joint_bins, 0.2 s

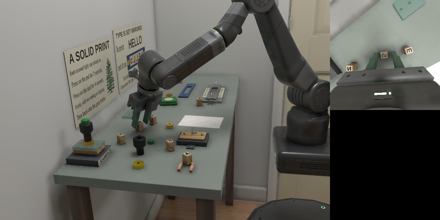R joints -35 43 73 -25 57 79, 636 234 33, 32 -20 -93, -52 -85 0, 41. Torso joints 295. Base. Camera 289 1219 441, 24 -91 -33, -97 -23 -6

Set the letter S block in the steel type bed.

128 128 128 128 128 128 38 128 128 128 128
